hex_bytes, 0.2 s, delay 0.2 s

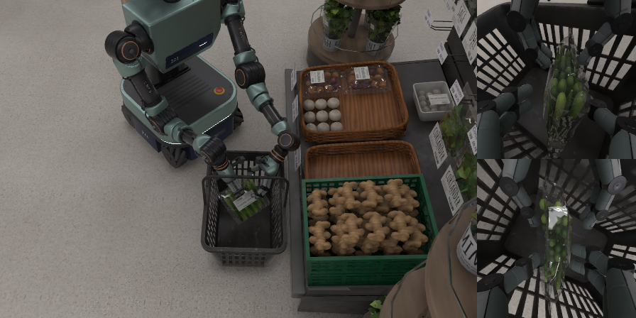R -7 1345 875, 32 94 -6, 46 -22 -86, 38, tips 0 -29 145, 12 27 146, -12 26 145. L 53 1367 891, -60 65 -47, -45 21 87, 65, tips 0 41 145, 12 -40 146, -12 -40 146. Camera 1556, 0 80 60, 100 0 0

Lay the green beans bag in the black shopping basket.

7F886A7D27FB76D89BD0680080080080080080080080080087D7F95C07FE8097DE79A800800800800800800800800800
